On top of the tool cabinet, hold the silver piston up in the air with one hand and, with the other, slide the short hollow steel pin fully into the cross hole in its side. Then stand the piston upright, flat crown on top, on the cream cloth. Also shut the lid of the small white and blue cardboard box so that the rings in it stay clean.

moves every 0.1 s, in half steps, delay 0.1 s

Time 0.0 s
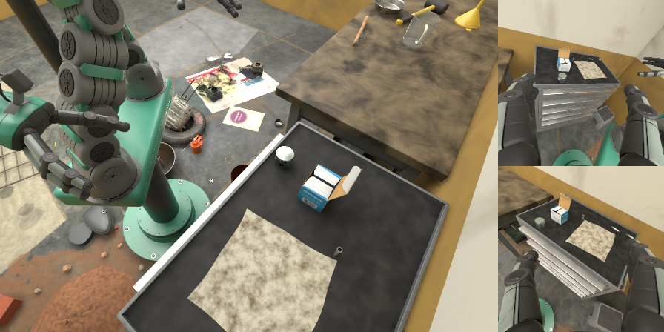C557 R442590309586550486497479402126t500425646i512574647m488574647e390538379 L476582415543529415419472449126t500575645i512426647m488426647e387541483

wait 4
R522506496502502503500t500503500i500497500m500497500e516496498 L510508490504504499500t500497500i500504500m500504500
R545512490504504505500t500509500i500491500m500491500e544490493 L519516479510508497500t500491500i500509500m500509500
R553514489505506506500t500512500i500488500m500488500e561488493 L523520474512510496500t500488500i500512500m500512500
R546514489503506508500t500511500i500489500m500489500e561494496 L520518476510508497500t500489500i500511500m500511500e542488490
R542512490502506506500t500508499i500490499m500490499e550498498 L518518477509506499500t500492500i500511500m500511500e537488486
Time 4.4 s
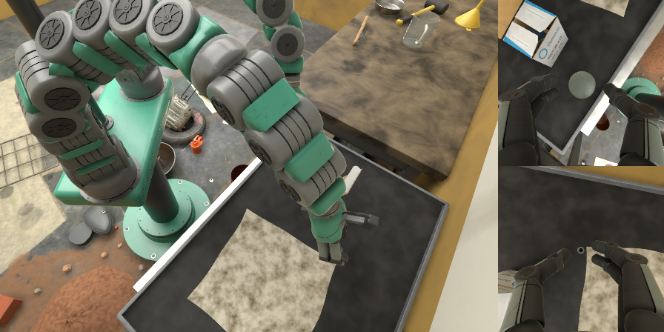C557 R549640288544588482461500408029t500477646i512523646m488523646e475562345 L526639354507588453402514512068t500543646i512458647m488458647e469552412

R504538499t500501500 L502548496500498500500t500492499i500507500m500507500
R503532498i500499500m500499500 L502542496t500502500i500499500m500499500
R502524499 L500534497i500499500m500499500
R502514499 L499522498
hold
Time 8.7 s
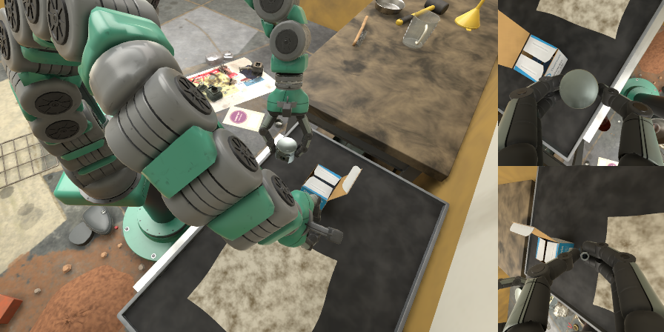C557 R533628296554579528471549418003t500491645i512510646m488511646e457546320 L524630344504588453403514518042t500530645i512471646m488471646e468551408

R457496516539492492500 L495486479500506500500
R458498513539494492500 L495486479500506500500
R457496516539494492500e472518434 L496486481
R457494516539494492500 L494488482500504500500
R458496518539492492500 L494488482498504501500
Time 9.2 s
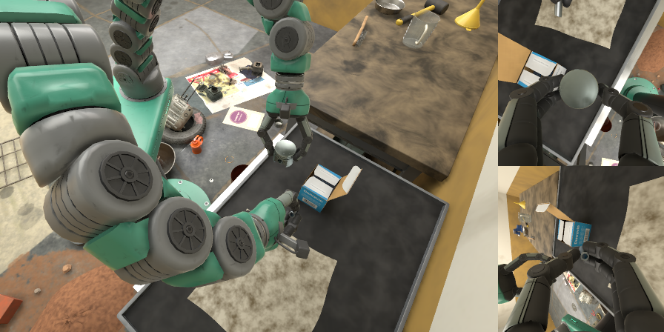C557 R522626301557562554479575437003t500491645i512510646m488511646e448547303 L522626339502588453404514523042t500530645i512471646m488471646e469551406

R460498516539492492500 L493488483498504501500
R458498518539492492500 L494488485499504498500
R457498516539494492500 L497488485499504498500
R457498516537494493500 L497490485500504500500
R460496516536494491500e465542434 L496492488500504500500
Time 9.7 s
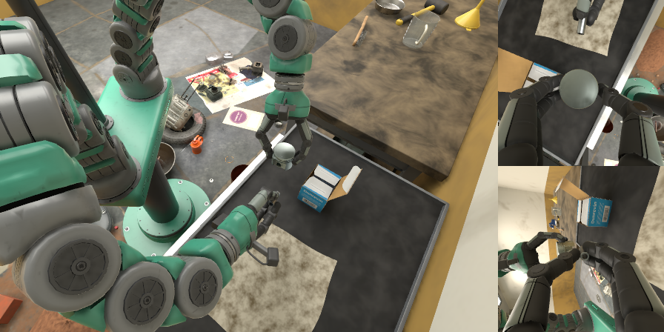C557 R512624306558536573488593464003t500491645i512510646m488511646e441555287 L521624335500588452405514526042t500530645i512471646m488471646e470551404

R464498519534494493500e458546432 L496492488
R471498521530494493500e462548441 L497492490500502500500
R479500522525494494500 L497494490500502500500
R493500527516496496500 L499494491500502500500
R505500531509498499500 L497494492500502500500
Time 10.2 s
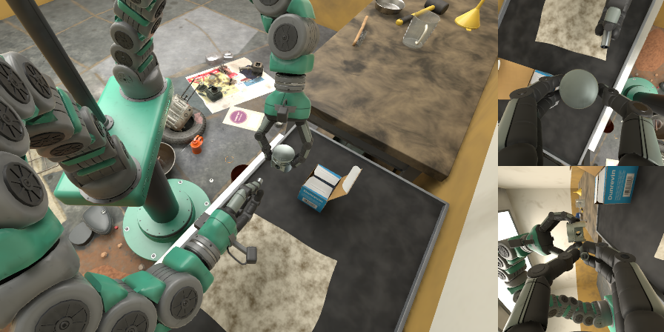C557 R503623312556510582496599491003t500491645i512510646m488511646e432565273 L520622332499588453405514528042t500530645i512471646m488471646e471552403

R506498523 L499496496
hold
R500500500
hold
R503500500
R516496498491500504500
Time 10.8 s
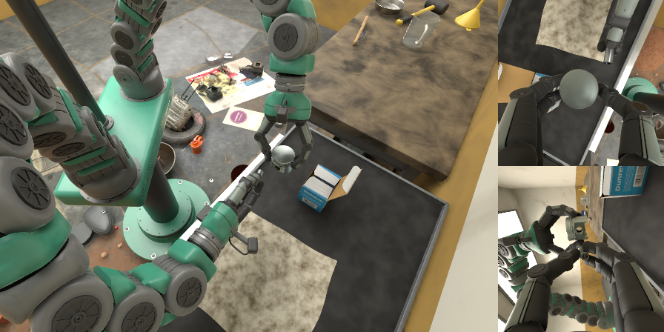C557 R504622316555506583497600495003t500491645i512510646m488511646e433567274 L519621331499588453405514529042t500530645i512471646m488471646e471552403

R530490498481500511500
R537486500477498512500
R534486503478498511500
R527492507486498508500
R518496512492498506500
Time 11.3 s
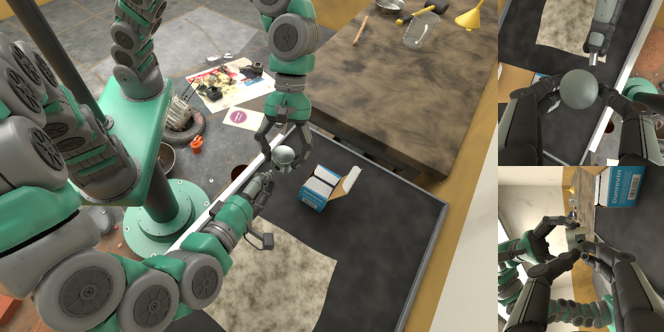C557 R511621316553522582489597480003t500491645i512510646m488511646e438559282 L519621331499588453405514529042t500530645i512471646m488471646e471552403

R509500509
R505500506
hold
R502498503
hold
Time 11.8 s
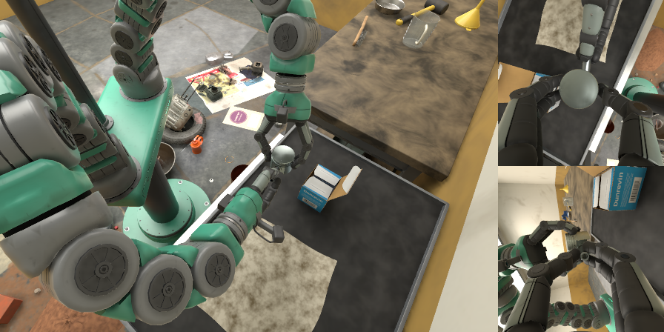C557 R513620318551527581487596477003t500491645i512510646m488511646e441557285 L519621331499588453405514529042t500530645i512471646m488471646e471552403

R501498502
R501500502502500499500
R501502502503500498500
R501504502506500495500
R503504500509500496500i500496499m500496499
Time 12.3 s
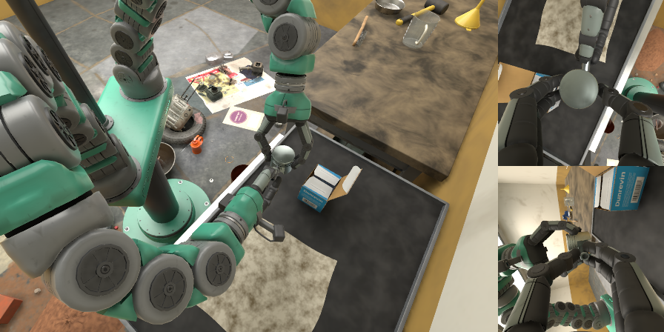C557 R514620318552525582488597478003t500491645i512510646m488511646e441557285 L519621331499588453405514529042t500530645i512471646m488471646e471552403

R502504499511500495500
R502504499511500495500
R501504502511504495500
R500504503511508495500
R496504505508514494500
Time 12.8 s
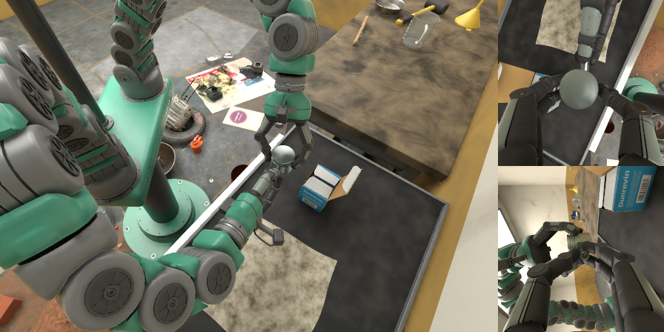C557 R514621318553516583492599486002t500491645i512510646m488511646e441562280 L519621331499588453405514529042t500530645i512471646m488471646e471552403

R496502508506518495500
hold
R498500504
hold
hold
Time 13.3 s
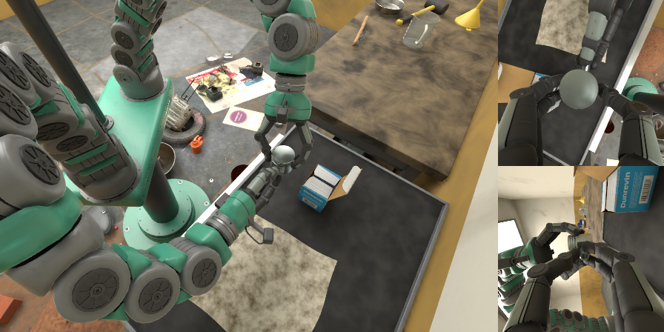C557 R514621320562510578494600492002t500491645i512510646m488511646e435565279 L519621331499588453405514529042t500530645i512471646m488471646e471552403

R500500503500508500500
R499500506500514500500
R500500507
R503500508500504500500
R502500506
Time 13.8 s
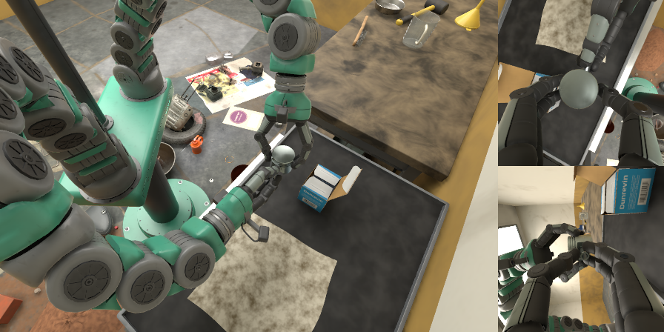C557 R514621320566510574494600493002t500491645i512510646m488511646e431564280 L519621331499588453405514529042t500530645i512471646m488471646e471552403

hold
R500500500
hold
Rt500503499
Rt500501500i500499500m500499500
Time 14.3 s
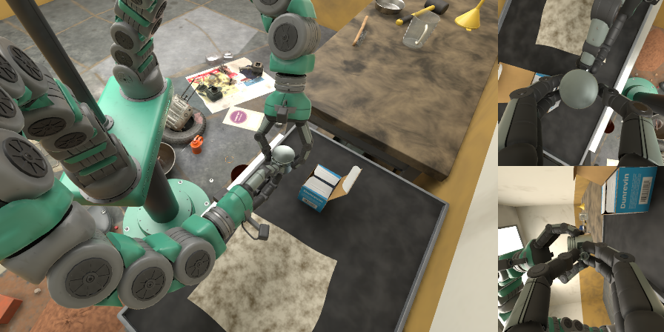C557 R514622321567510574494600493002t500491645i512510646m488511646e431564281 L519621331499588453405514529042t500530645i512471646m488471646e471552403

Rt500499500i500501500m500501500
Rt500499500i500502500m500502500
Rt500498500i500502500m500502500
Rt500497500i500503500m500503500
Rt500493500i500505500m500505500
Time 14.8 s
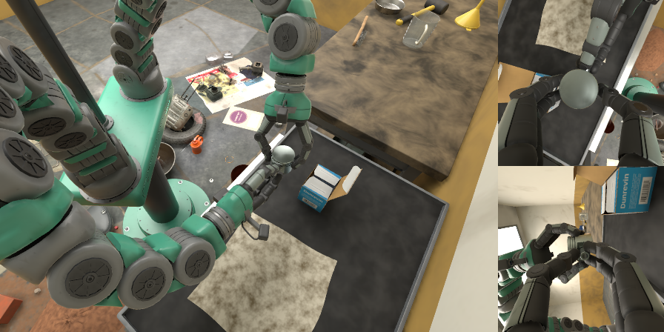C557 R514622321567510574494600493006t500490645i512512647m488513647e431564281 L519621331499588453405514529042t500530645i512471646m488471646e471552403

Ri500506500m500505500
Rt500494500i500503500
Rm500501500
Rt500497501m500499500
R500504500
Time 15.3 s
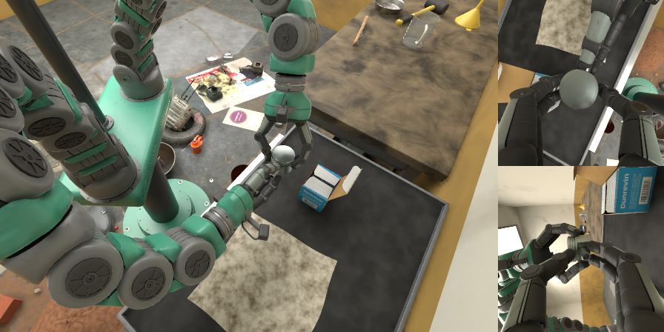C557 R514622321567510574494600493017t500483645i512517647m488518647e431564281 L519621331499588453405514529042t500530645i512471646m488471646e471552403

R500506500t500498501
R498506497
R495504494e504500499
R489502481t500501500
R483500470
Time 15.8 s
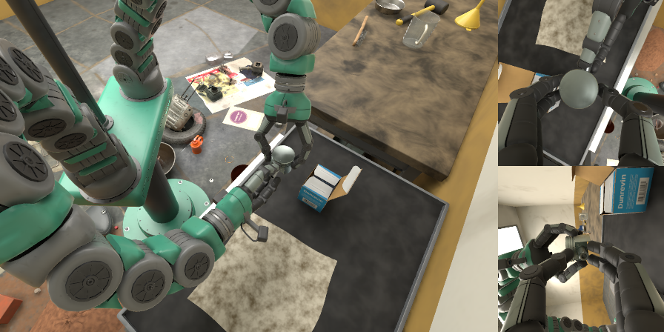C557 R513623320567509574494600493019t500481646i512517647m488517647e431565280 L519621331499588453405514529042t500530645i512471646m488471646e471552403

R485494469503506498500 L498500501495500494500
R493488473505514496500t500501500 L497500502491500484500
R504486485505518494500 L496498501485500476500
R510486497504516495500 L494500502483500470500
R512490506503510498500 L495504504481500467500
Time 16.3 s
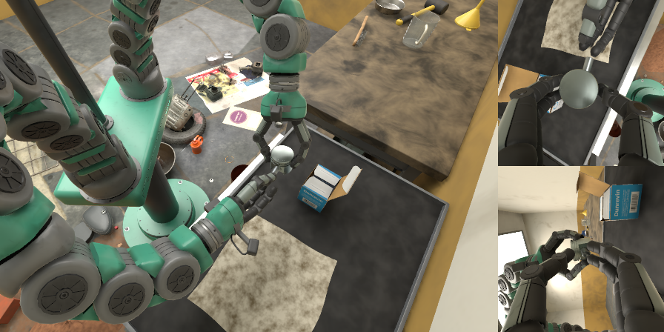C557 R511621314572506569496600496018t500482646i512517647m488517647e425566277 L519621330507585447407525528042t500530645i512471646m488471646e464549403

R509494509 L495500506481500464500
R508496511 L496504505483498466500
R508498511 L495500504481498467500
R507498510 L495502504483498470500e487498544
R504498509 L494506502487498475500
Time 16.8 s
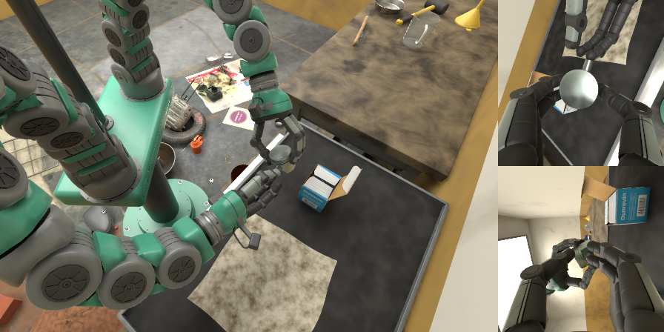C557 R514619316575504566497600497017t500482646i512517647m488517647e424566279 L519621331529569434419554521042t500530645i512471646m488471646e452545411

R504500509 L496506501493498483500
R503504508
R505506506
R502506506
R502504506
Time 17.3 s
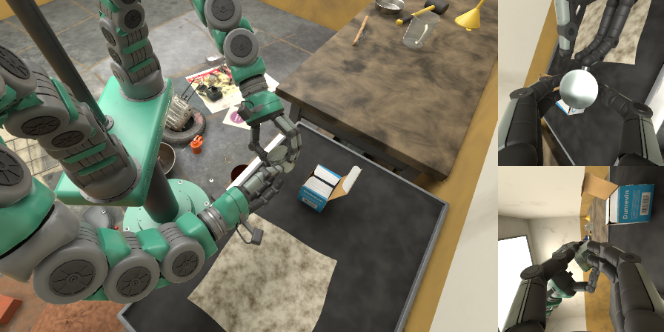C557 R515619318575504566497600497017t500482646i512517647m488516647e424567279 L518622331538561430426565517042t500530645i512471646m488471646e453546418

R502504506
R504502505
R504498505
R505496506
R505496506
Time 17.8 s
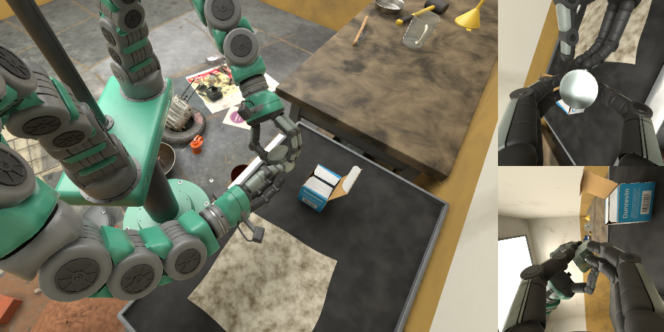C557 R516620319575504566497600497017t500482646i512517647m488515646e425567280 L519622331538561430426565517042t500530645i512471646m488471646e453546417

R506496508m500502501
R506496508 Lt500470489i500525492m500525492
Rm500502502
R503498508
hold
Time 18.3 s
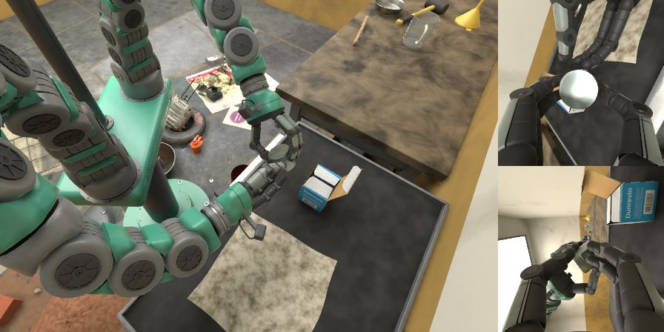C557 R516619320575505566496600497017t500482646i512517647m488516646e425566281 L519621332538561430426565516042t500530645i512471646m488471646e453546418

R501500504
R491498491
R476496478m500502502
R460488479m500501501
R449482490m500499499e462478512
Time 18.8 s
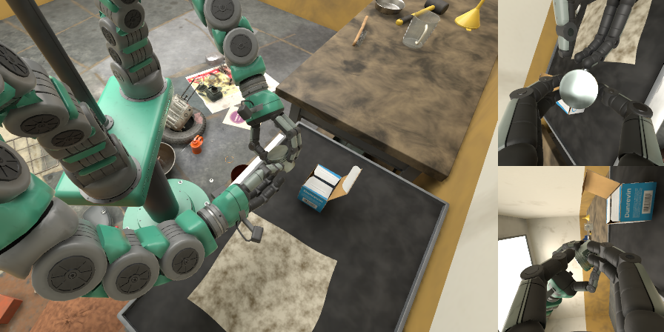C557 R514619318575505566497600497018t500482646i512517647m488518648e423566280 L518622331538561430426565517042t500530645i512471646m488471646e453546417

R448478500
R458482503
R477490502
hold
hold
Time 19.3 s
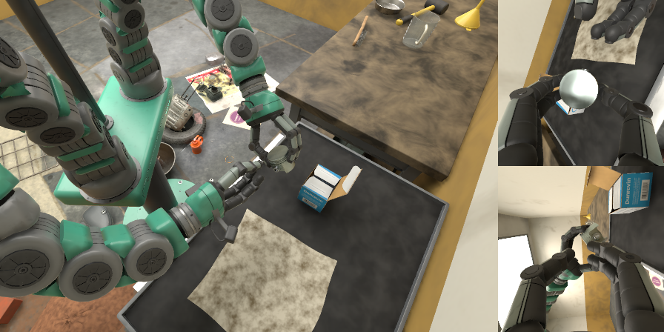C557 R503614317576504565497600497017t500482646i512517647m488517647e414561284 L518622331538561430426565517042t500530645i512471646m488471646e453546417

hold
R517510500
R537520500
R546526502
R543524501
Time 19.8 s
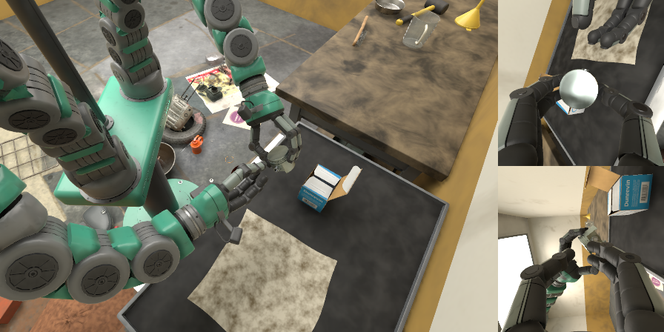C557 R507616317575504566497600497017t500482646i512517647m488517647e418563282 L518622331538561430426565517042t500530645i512471646m488471646e453546417

R532518504
R522510506
R513504508
R507502507
R505502506
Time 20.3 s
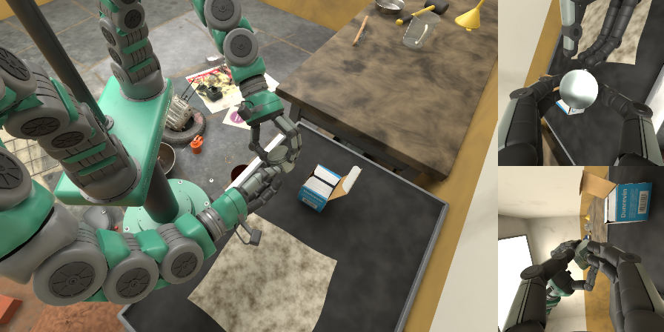C557 R514620318575504566497600497017t500482646i512517647m488517647e424567279 L518622331538561430426565517042t500530645i512471646m488471646e453546417

R502502506
R502500506
R506496508
R506494508
R506494508
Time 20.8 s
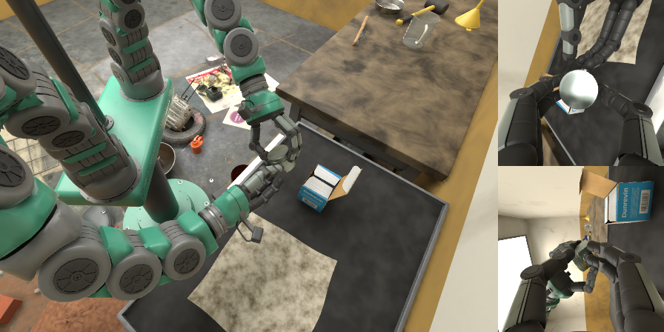C557 R515620319575504566497600497017t500482646i512517647m488516646e424567280 L519622332538561430426565517042t500530645i512471646m488471646e453546418

R507496510
R507496510m500500501
hold
R504498509m500499502
Rm500499502
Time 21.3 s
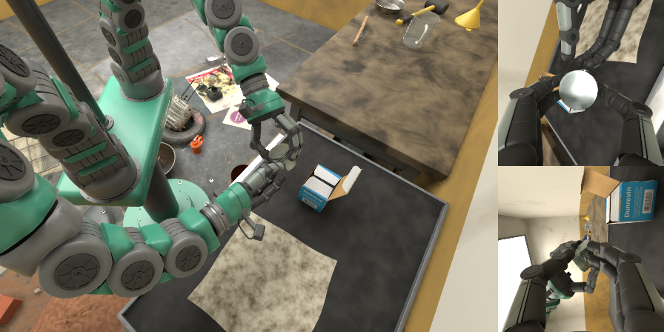C557 R516619320575505566496600497018t500482646i512517647m488517646e425566281 L519621332538561430426565516042t500529645i512471646m488471646e453546418

R505498506
R493498493
R478494479m500499502
R460488479
R449482490m500499500e462478512
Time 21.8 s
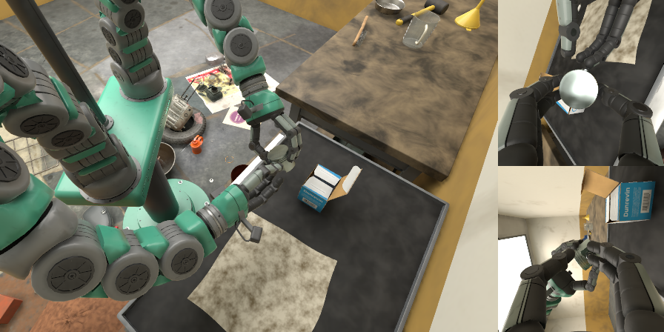C557 R514619318575505566496600497018t500482646i512517647m488517648e423566280 L518622331538561430426565517042t500530645i512471646m488471646e453546417

R448480500m500500499
R458482503
R477488502
hold
hold
